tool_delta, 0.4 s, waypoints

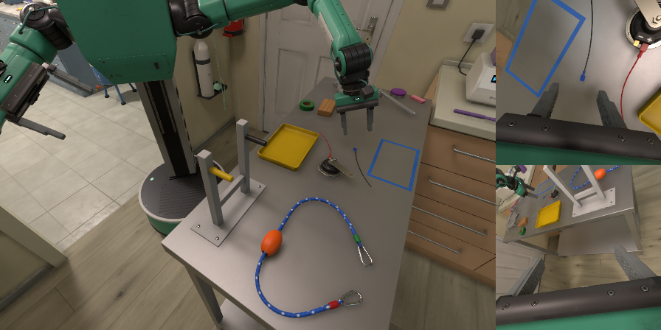R -391 257 446, 80 60 2, -30 43 -85, 110. L 335 428 600, 27 94 -21, -94 30 16, 60. Camera 505, -2 70 72, 100 2 0

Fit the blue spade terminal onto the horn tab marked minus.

R500501500500500500500 L493502555464484506466
